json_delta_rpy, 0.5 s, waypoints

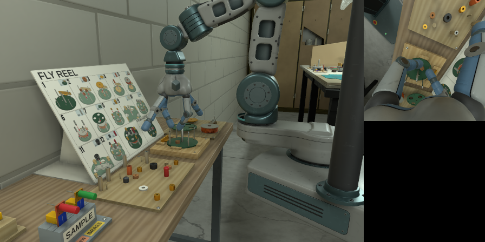R 417 205 96, 0 0 -100, 99 15 0, 15, tips 0 -17 158, 124 0 138, 0 17 157, -124 0 138. Base. Camera -233 713 317, 75 -62 -25, -64 -77 -1

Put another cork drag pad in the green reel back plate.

{"arm": {"position": {"x": -46.4, "y": 49.4, "z": 0.0}, "rotation": {"roll": 0.1, "pitch": -0.1, "yaw": 32.6}, "grip": 0.10, "thumb": {"thumb_x": 0.0, "thumb_y": 0.6, "thumb_z": -0.5}, "index": {"index_x": -0.6, "index_y": 0.0, "index_z": 0.7}, "middle": {"middle_x": 0.0, "middle_y": 0.1, "middle_z": 0.4}, "ring": {"ring_x": -0.5, "ring_y": 0.0, "ring_z": 0.0}}}
